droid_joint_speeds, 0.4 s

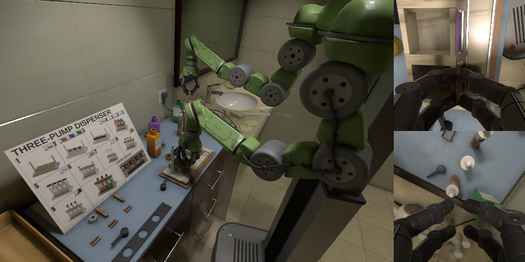R joints 25 12 77 23 120 149 80, 535 -407 239, 0 0 -100, 97 25 0, 10, tips 18 -13 147, 18 12 146, -18 12 146, -18 -13 146. L joints -29 -26 71 58 41 -122 55, 432 7 77, 9 -3 -100, -95 28 -9, 0, tips 18 5 146, 18 -9 146, -18 -8 146, -18 6 146. Torso joints 769. Base. Camera 287 656 650, 15 -84 -52, -97 -22 8

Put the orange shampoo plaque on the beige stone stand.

[0.00, 0.00, 0.00, 0.00, 0.00, 0.00, 0.00, 0.92, 0.000, 0.000, 0.000, 0.000, 0.000, 0.000, 0.000, 0.000, 0.000, 0.000, 0.000, 0.000, 0.01, 0.05, -0.01, -0.07, 0.02, -0.03, 0.03, 1.00, 0.000, 0.000, 0.000, 0.000, 0.000, 0.000, 0.000, 0.000, 0.000, 0.000, 0.000, 0.000, 0.000, 0.000, 0.000, 0.000]
